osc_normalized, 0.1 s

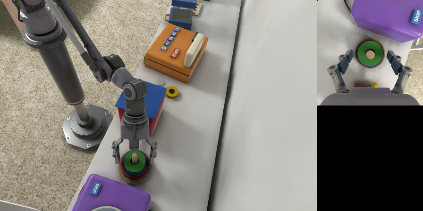R 404 -498 847, 2 -51 -86, -100 -3 0, 93. Camera 430 -694 1485, 6 53 -84, 100 2 8

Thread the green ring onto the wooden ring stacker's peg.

[0.000, 0.014, 0.069, 0.000, 0.000, 0.000, -0.75]
